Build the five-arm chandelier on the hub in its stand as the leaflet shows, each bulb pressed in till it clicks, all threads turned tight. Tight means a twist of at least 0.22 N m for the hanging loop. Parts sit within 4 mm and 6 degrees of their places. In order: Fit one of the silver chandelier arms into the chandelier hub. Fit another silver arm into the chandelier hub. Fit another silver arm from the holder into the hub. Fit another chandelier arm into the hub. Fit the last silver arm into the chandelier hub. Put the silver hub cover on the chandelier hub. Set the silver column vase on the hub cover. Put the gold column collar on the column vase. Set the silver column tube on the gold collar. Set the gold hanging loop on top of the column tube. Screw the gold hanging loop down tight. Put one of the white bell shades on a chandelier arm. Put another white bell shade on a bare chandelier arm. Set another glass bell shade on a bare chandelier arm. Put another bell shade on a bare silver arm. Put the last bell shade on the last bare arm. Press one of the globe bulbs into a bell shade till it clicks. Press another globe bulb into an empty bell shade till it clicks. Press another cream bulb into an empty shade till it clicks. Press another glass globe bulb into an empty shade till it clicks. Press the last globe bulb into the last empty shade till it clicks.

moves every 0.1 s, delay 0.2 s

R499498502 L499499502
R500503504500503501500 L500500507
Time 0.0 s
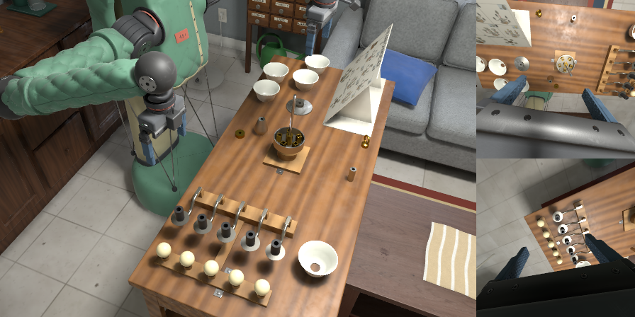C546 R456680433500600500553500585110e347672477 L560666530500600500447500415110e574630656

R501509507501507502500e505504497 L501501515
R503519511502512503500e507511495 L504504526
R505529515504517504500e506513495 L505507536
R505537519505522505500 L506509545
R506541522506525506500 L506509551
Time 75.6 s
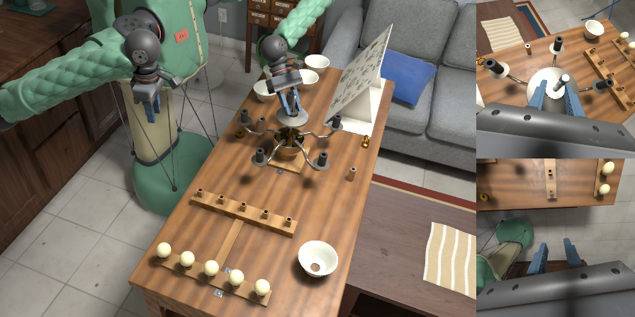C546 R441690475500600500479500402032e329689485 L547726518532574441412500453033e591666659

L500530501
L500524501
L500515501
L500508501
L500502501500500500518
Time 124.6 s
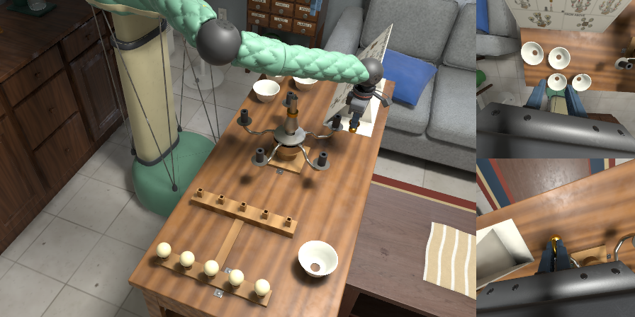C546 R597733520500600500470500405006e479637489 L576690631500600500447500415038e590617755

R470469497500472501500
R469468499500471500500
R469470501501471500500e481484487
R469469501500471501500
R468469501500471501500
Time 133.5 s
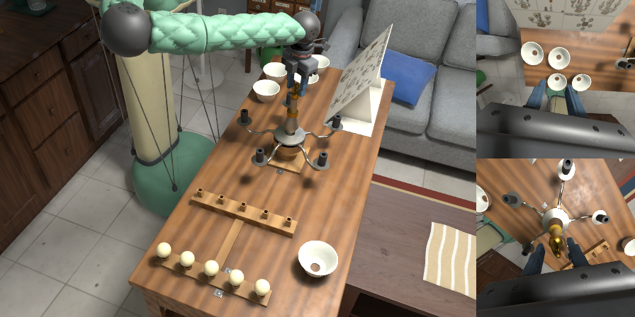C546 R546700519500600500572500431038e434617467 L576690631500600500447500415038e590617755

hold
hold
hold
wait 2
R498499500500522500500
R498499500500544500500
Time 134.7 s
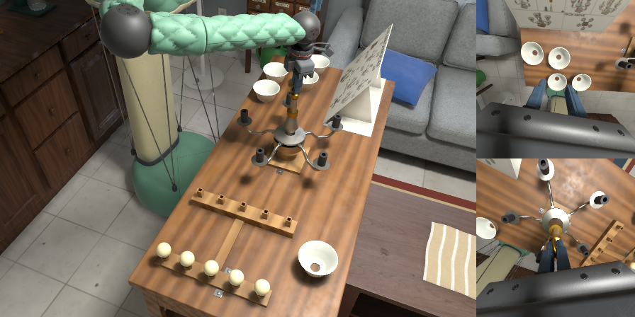C546 R546700519500600500507500400006e433618467 L576690631500600500447500415038e590617755

R498499501500554500500e507503502
R498499501500552500500
R498499501500552500500
R498499501500554500500
R498499501500553500500e506506502
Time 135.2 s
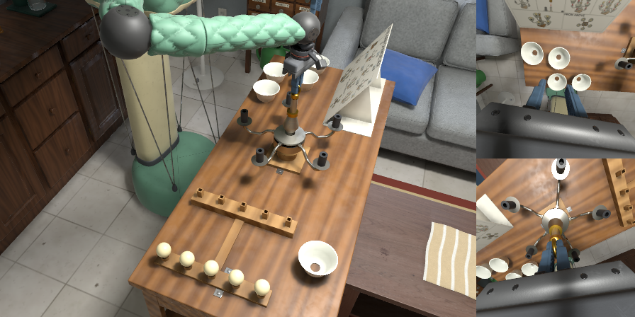C546 R546700519500600500421500438006e433620467 L576690631500600500447500415038e590617755

R498499501500553500500
R499499501500553500500
R499499501500553500500e507506502
R499499501500549500538
R499499501500530500500
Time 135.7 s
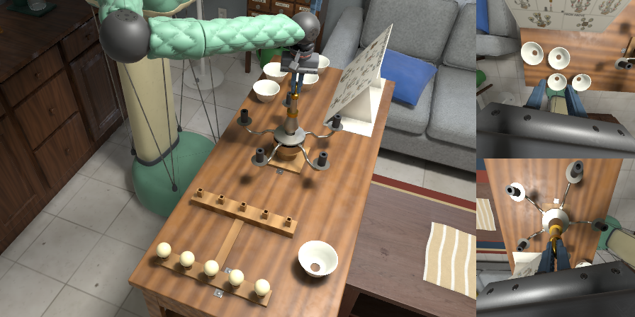C546 R546700519500600500405500531006e432622467 L575690631500600500447500415038e590617755

R499499501500505500500
R499499501500478500500
R499498501500458500500e508498502
R499498500500450500500
R499498500500448500500
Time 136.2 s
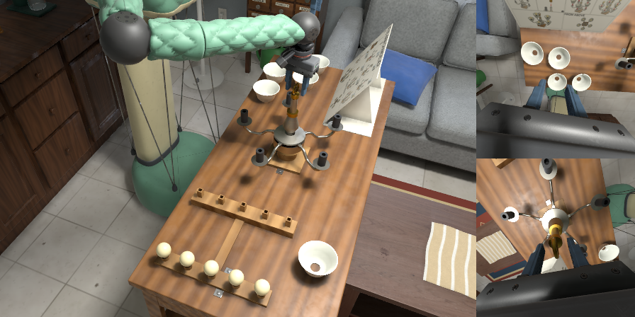C546 R546700519500600500410500544044e433622467 L576690631500600500447500415038e590617755

R498499500500449500500e508497502
R498499500500448500500
R499498500500448499500
R499498501500447500500
R498499500500448500500e507498502
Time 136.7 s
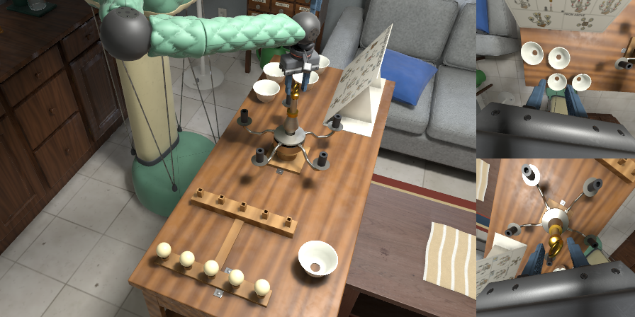C546 R546700519500600500413500452044e433620467 L576690631500600500447500415038e590617755

R498499500500448500500
R499498500500448500500
R499500501500448500500e508501502
R499499500500448500500
R498498500500449500500
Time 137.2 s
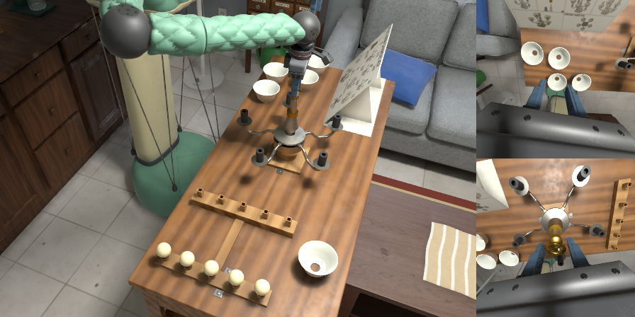C546 R546700519500600500490500401044e434618467 L575690631500600500447500415038e590617755

R499497500500449500500e505498501
R499498500500452500460
R499499501500468500460
R498500501500486500460
R499499500500496500470
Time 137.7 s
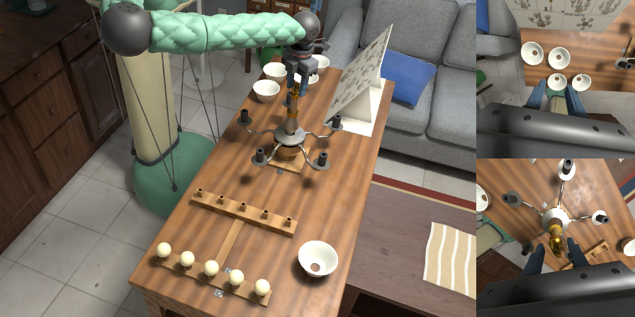C546 R546700519500600500572500431041e434617467 L576690631500600500447500415038e590617755

R499498500
hold
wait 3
R498498500500522499500e504503501
R498498500500544499500
R498498500500553499500e504503501
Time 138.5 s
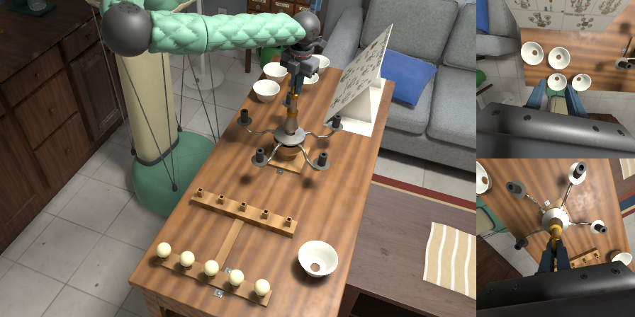C546 R546700519500600500575500433006e434617467 L576690631500600500447500415038e590617755

R498498501500553499500
R498498501500553499500
R498498501500553499500e506507502
R498498501500554499500
R498498501500553499500e506505502
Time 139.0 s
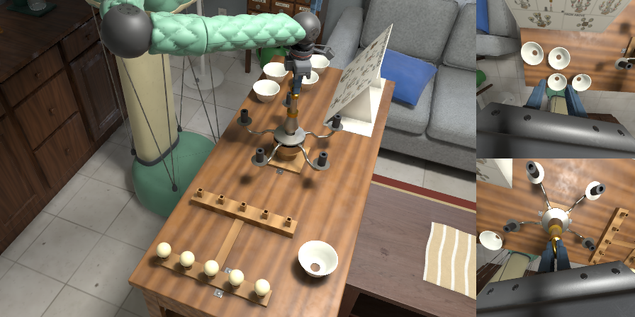C546 R546700519500600500488500401006e433619467 L576690631500600500447500415038e590617755

R498498501500554499500
R498498501500553499500
R498498501499553500500e505504501
R498498501499553500500
R499498501499553500500
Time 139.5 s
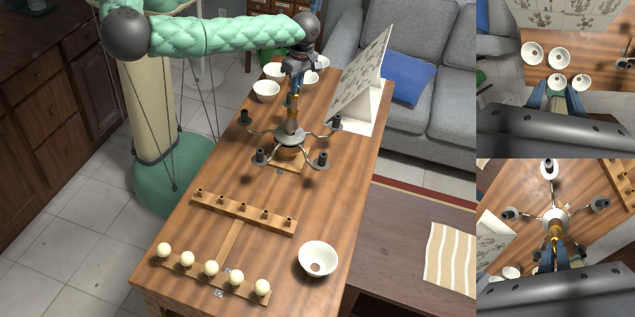C546 R546700519500600500411500455006e433620467 L576690631500600500447500415038e590617755

R499498501499554500500e507505502
R499498501499553500500
R499498501499549500538
R499498501499529500500e508501502
R499498501500505500500
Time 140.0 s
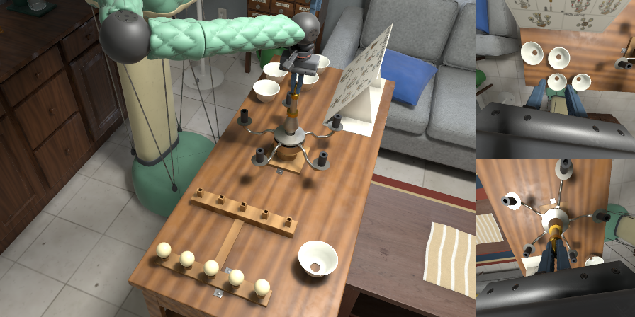C546 R546700519500600500417500555006e432622467 L575690631500600500447500415038e590617755

R499498501500478500500
R499499500499458500500
R499499500499450500500
R499499500500449500500e508497502
R498499500500448500500
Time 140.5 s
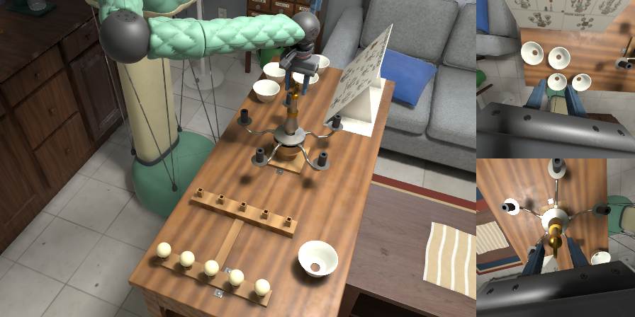C546 R546700519500600500403500526044e433622467 L576690631500600500447500415038e590617755

R498498500500448500500
R498499501500449500500
R499498500500448500500e508497502
R499499500500447500500
R499498500500448500500
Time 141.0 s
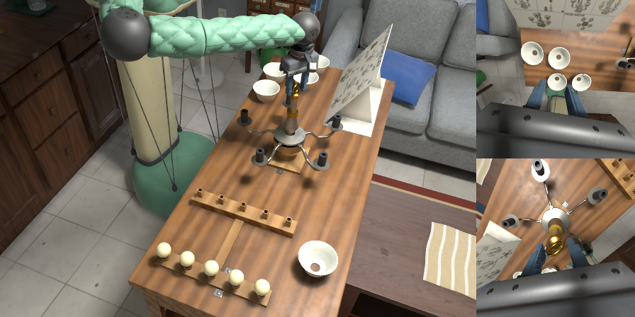C546 R546700519500600500423500436044e433619467 L575690631500600500447500415038e590617755

R498499501500448500500
R499499500500448500500e508498502
R499499500500449500500
R499498500500448500500
R498498500500448500500e507499502
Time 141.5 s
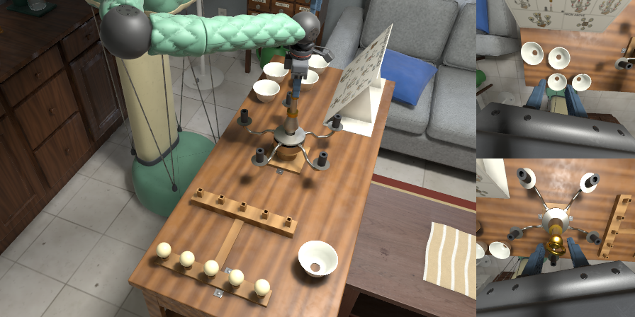C546 R546700519500600500509500400044e434618467 L575690631500600500447500415038e590618755

R498499500500452500460
R499498501500468499460
R499500501500485500460
R499499500500496500462
hold
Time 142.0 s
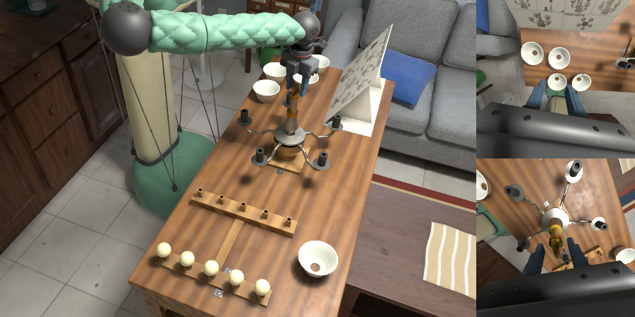C546 R546700519500600500575499434028e434617467 L575690631500600500447500415038e590617755

hold
hold
hold
R498499500500522500500
R498499500500543500500e504505501
R498499500500553500500
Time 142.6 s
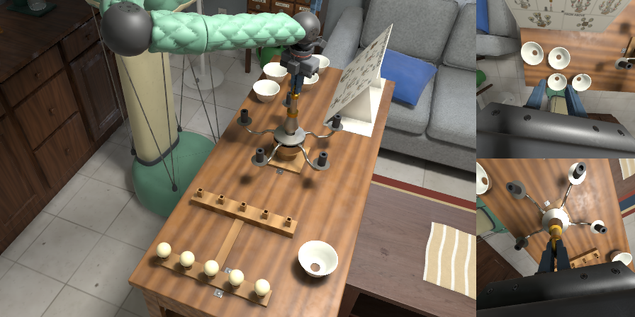C546 R546700519500600500569500427006e434617467 L576690631500600500447500415038e590617755

R498499500500553500500e505502501
R498499500500553499500
R498499501500552499500
R498499501500553499500
R498499501500552499500e504504501
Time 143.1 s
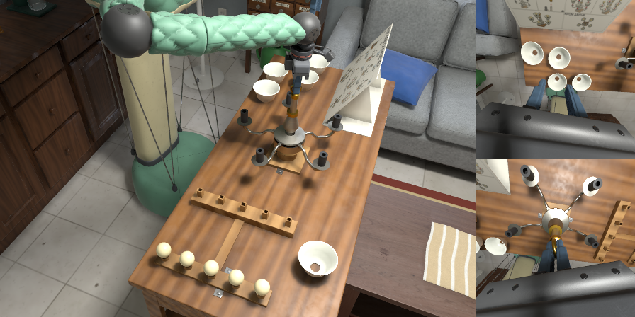C546 R547700519500600500478500403006e433619467 L576690631500600500447500415038e590617755

R498499501500553499500
R498499501500554500500
R498499501500554500500e506507502
R498499501500553500500
R498499502500553500500e507503502
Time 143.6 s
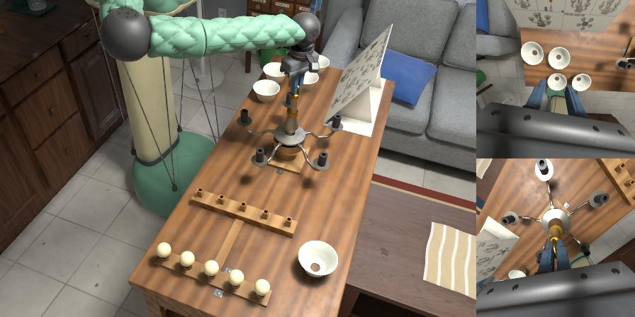C546 R546700519500600500407500464006e433620467 L575690631500600500447500415038e590617755

R499499502500553500500
R499499502500553500500
R499499502500549500538
R499499502500529500500
R499499501500505500500
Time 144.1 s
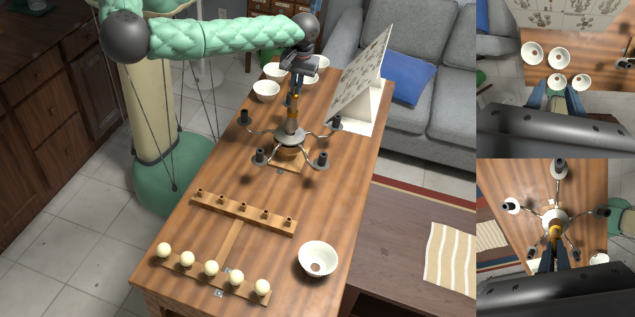C546 R546700519500600500420500561007e432622467 L575690631500600500447500415038e590617755

R499498501500478500500e508498502
R499498501500459500500
R499498501499449500500
R499499500500448500500e508498502
R499499500500448500500
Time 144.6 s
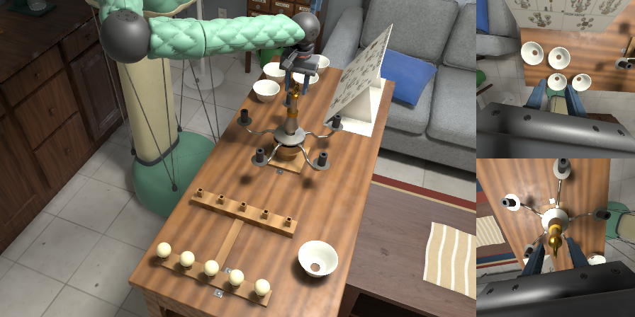C546 R546700519500600500401500517044e433621467 L576690631500600500447500415038e590617755

R499498500500448500500
R498499500500449500500e508498502
R499498500500448500500
R499498500500448500500
R499498500500448500500
